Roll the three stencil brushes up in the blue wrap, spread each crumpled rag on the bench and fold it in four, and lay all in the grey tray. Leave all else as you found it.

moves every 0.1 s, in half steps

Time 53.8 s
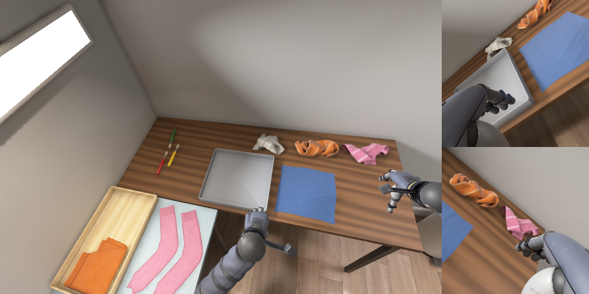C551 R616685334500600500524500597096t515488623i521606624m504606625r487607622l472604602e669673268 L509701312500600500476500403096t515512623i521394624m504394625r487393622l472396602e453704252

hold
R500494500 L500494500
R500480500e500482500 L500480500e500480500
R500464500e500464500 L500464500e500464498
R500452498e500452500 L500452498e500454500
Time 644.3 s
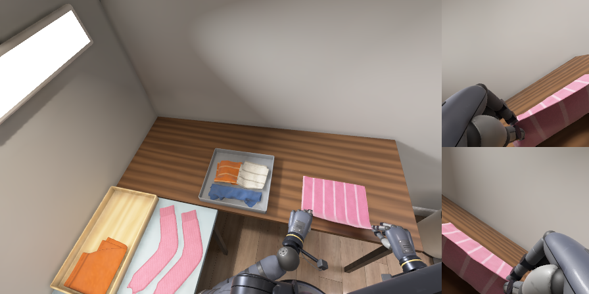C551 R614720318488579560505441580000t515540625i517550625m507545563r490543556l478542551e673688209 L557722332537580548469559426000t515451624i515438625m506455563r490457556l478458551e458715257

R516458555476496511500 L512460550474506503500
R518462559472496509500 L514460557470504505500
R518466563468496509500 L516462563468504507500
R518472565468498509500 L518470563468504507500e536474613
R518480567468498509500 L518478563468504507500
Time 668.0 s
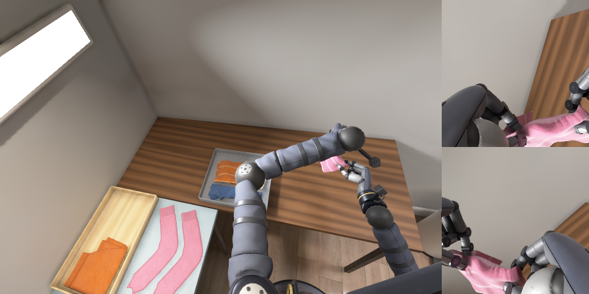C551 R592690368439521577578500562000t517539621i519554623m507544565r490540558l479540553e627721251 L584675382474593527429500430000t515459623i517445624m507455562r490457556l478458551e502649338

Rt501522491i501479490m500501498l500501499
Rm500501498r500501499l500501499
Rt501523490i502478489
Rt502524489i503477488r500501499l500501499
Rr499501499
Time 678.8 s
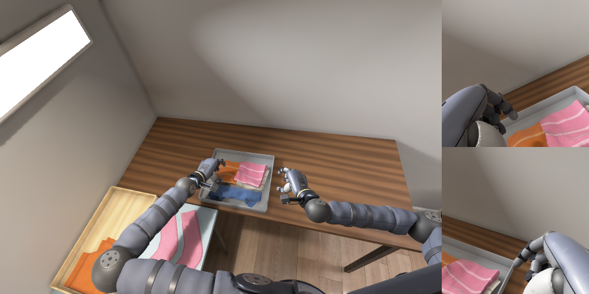C551 R532697359456581540519465592032t514515624i515579625m506543574r490540566l478539559e628679304 L473696374537590525476535410032t515485624i515421626m507457574r490460566l479461560e418633273

R533476477498500492500t501497500 L498476490502502502500t500503500i500498500
R533476477498498492500t501495500i500505500 L498474490502504502500t500505500i500495500
R535478479498498492500t500498500i500502500 L498474490502504502500t500503500i500497500
R533478479500500492500t500495500i500505500 L498474490t500505500i500495500
R533476479500500492500t500497500i500503500 L498474490502502502500t500503500
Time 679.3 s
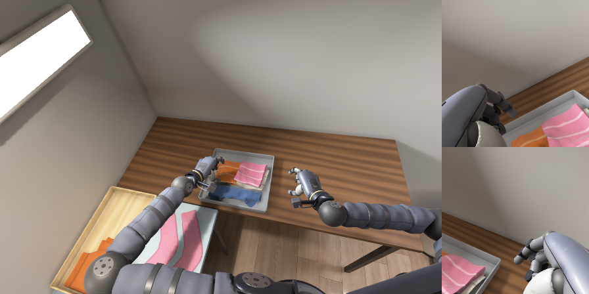C551 R542690353463584540516464592040t515509624i515585625m506543574r490540566l478539559e635675303 L473689371536590525473536411041t515492624i515415626m507457574r490460566l479461560e417629269

R533476479498500492500t500494500i500506500e526478499 L498474490502502502500t500505500i500495500
R533476477498500492500t500497500i500503500e528476499 L498476490502504502500i500497500
R533476477500500492500t500495500i500505500e526474499 L498476490t500505500i500495500
R533478479500498492500i500503500e526478495 L498474490502502502500
R535478479498498492500t500494500i500505500 L498474490502502504500t500505500i500495500
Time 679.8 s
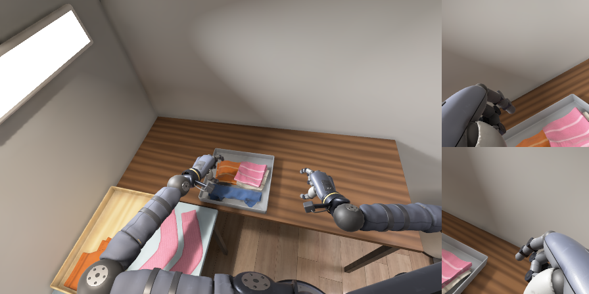C551 R551684347469586540513463592051t515502624i515592626m506543574r490540566l478539559e643669303 L472682368534590526470537412051t515498624i515408626m507457574r490460566l479461560e417626265

R535478477498500492500t500497500i500503500 L498474490502504504500t500504500
R535476479498500492500t500495500i500505500 L498474490t500505500i500495500
R531476479500500492500 L498476490500502502500t500504500
R527482483500500492500t500496500i500503500 L498480492502502502500t500503500i500497500
R521486487 L500484494t500502500
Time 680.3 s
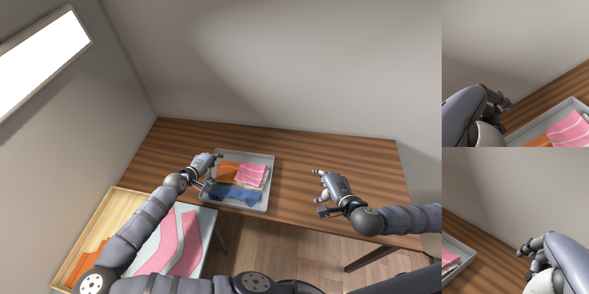C551 R560678342475589539510462592060t515495624i515598626m506543574r490540566l478539559e649664301 L471676366533591527467537413061t515505624i515401626m507457574r490460566l479461560e418624261

L500492496500502500500
R502498498498498498500
R500500500
R500500500500500500500
hold
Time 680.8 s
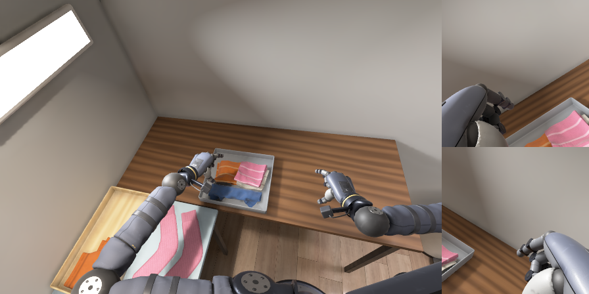C551 R561677341476589538509463592062t515494624i515599626m506543574r490540566l478539559e650663301 L471675365533591526466537414062t515506624i515401626m507457574r490460566l479461560e418624260

hold
hold
hold
hold
hold
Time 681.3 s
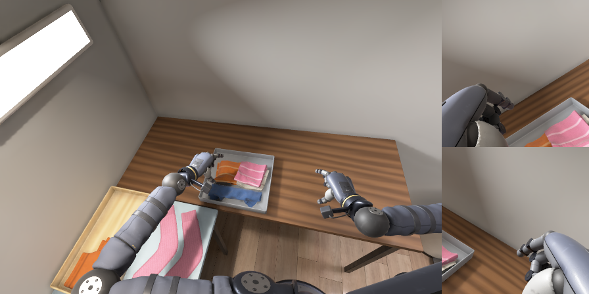C551 R561677341476589538509463592062t515494624i515599626m506543574r490540566l478539559e650664301 L471675365533591526466537414062t515506624i515401626m507457574r490460566l479461560e418624260

hold
hold
hold
hold
hold
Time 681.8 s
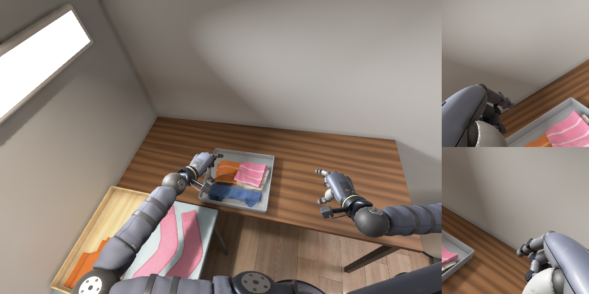C551 R561677341476589538509463592062t515494624i515599626m506543574r490540566l478539559e650664301 L471675365533591526466537414062t515506624i515401626m507457574r490460566l479461560e418624260

done
